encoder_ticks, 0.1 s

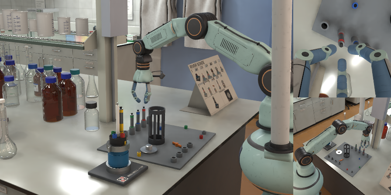R joints 12 55 56 1 65 -107, 642 -138 947, -1 1 -100, -8 100 1, 25, tips 0 -20 147, 17 11 147, -18 10 147. Torso joints 313. Base. Camera -303 1311 1446, 52 -81 -27, -84 -54 1
2186,2676,2686,2063,2785,831,25,0,-20,147,17,11,147,-18,10,147,313,0,0,2048

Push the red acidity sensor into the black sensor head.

2187,2682,2694,2061,2768,831,25,0,-20,147,18,11,147,-18,10,146,313,0,0,2048
